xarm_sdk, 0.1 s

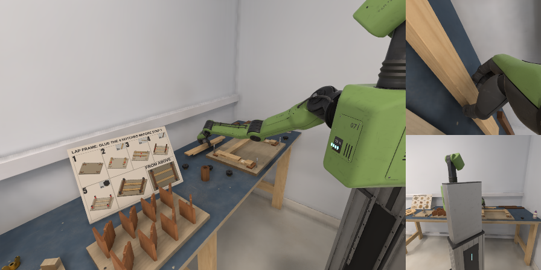R 472 -718 38, -35 -40 -85, 76 -65 0, 35, tips 16 21 124, 23 71 125, 6 71 125, -10 43 56. Base. Camera 488 424 567, 1 -93 -37, -100 1 -3
arm.set_servo_cartesian([472.3, -717.7, 38.4, -179.8, 32.1, 49.4])
arm.set_gripper_position(307)
arm.move_thumb(15.5, 21.3, 124.3)
arm.move_index(23.3, 70.9, 125.0)
arm.move_middle(6.3, 71.1, 124.7)
arm.move_ring(-10.0, 42.8, 55.8)
base.move(0.0, 0.0, 0.0)

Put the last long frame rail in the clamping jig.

arm.set_servo_cartesian([472.3, -717.8, 39.4, -179.9, 32.1, 49.4])
arm.set_gripper_position(177)
arm.move_thumb(17.5, 46.1, 117.3)
arm.move_index(22.3, 58.9, 122.2)
arm.move_middle(5.4, 60.1, 120.7)
arm.move_ring(-9.9, 42.1, 56.2)
